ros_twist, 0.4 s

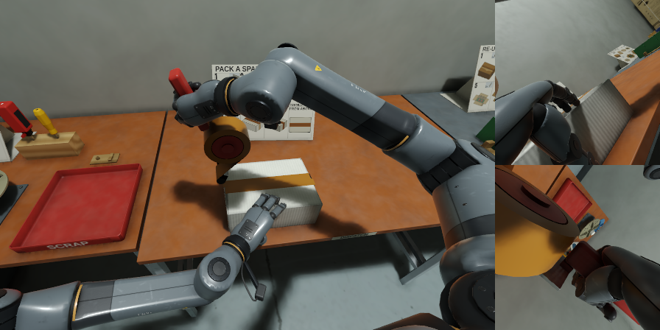R 600 -11 1195, 98 17 -8, -19 89 -42, 0, tips 30 73 98, 26 74 119, 6 31 74, -11 23 74. L 416 -160 901, 44 -49 -75, -51 55 -66, 89, tips 17 6 124, 28 -99 125, 6 -100 125, -17 -100 121. Base. Head -14 46. Camera 127 -19 1444, 68 -17 -72, -25 -97 0

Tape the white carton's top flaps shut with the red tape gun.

right_twist: {linear: {x: -0.028, y: -0.235, z: 0.007}, angular: {x: 0.35, y: -0.05, z: 0.01}}
right_gripper: {position: 0.000}
right_thumb: {thumb_x: 0.000, thumb_y: 0.000, thumb_z: 0.000}
right_index: {index_x: 0.000, index_y: 0.000, index_z: 0.000}
right_middle: {middle_x: 0.000, middle_y: 0.000, middle_z: 0.000}
right_ring: {ring_x: 0.000, ring_y: 0.000, ring_z: 0.000}
left_twist: {linear: {x: 0.000, y: 0.000, z: 0.000}, angular: {x: 0.00, y: 0.00, z: 0.00}}
left_gripper: {position: 0.074}
left_thumb: {thumb_x: 0.000, thumb_y: 0.000, thumb_z: 0.000}
left_index: {index_x: 0.000, index_y: 0.000, index_z: 0.000}
left_middle: {middle_x: 0.000, middle_y: 0.000, middle_z: 0.000}
left_ring: {ring_x: 0.000, ring_y: 0.000, ring_z: 0.000}
cmd_vel: {linear: {x: 0.000, y: 0.000}, angular: {z: 0.000}}
head: {pan: 0.00, tilt: 0.00}
